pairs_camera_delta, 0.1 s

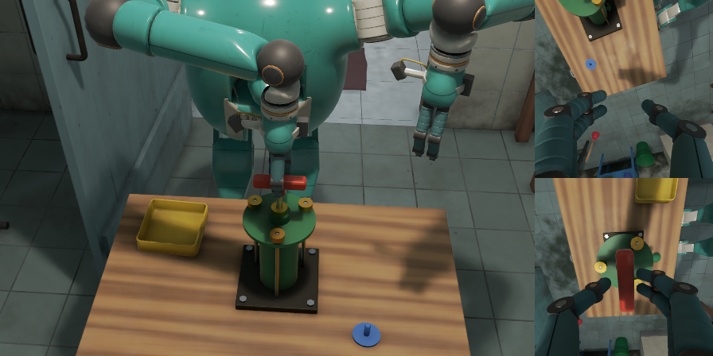R 19 2 1141, 0 74 68, 7 -68 73, 35, tips 0 -26 145, 12 25 147, -12 25 147. L 273 -65 1091, 1 74 68, 44 -61 66, 48, tips 0 34 146, 12 -32 147, -12 -32 147. Base. Camera 1049, -1 -74 -67

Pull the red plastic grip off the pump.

R: position x=+0 y=+0 z=+0 grip=-15 thumb thumb_x=+0 thumb_y=+9 thumb_z=+0 index index_x=+0 index_y=-8 index_z=+0 middle middle_x=+0 middle_y=-8 middle_z=+0 | L: position x=+0 y=+0 z=+0 grip=+1 thumb thumb_x=+0 thumb_y=+0 thumb_z=+0 index index_x=+0 index_y=+0 index_z=+0 middle middle_x=+0 middle_y=+0 middle_z=+0 | base forward=+0 left=+0 turn_left=+0.0
